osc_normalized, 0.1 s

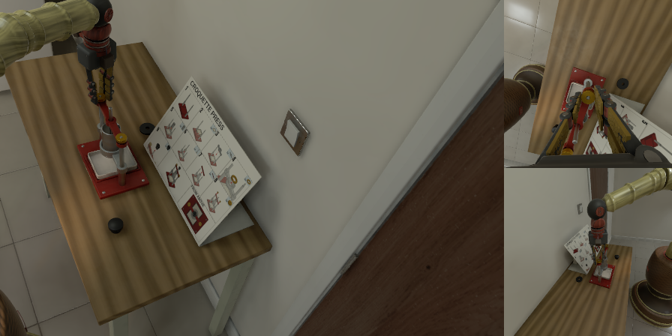R 620 348 1010, 0 1 -100, 97 23 0, 27. Base. Camera 203 -582 1944, 52 40 -75, 77 -61 20

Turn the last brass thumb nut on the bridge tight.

[0.000, 0.000, 0.000, 0.000, 0.000, 0.000, 0.37, 0.000, 0.000, 0.000]
